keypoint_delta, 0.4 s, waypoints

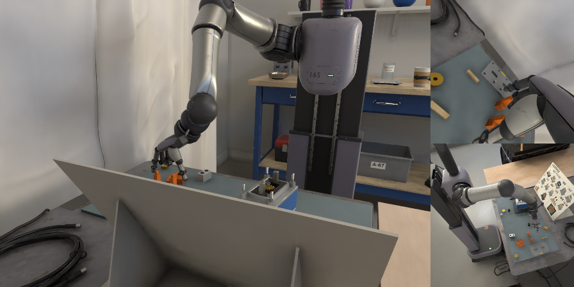R -119 316 728, 0 100 3, -87 -1 49, 61, tips 13 -11 103, 13 89 104, 5 37 62, -8 34 55. Base. Camera 1146, 0 31 95, 100 0 0

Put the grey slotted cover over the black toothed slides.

R372555587499499503501501487t500501500i500500500m500500499r500500500 B500500500
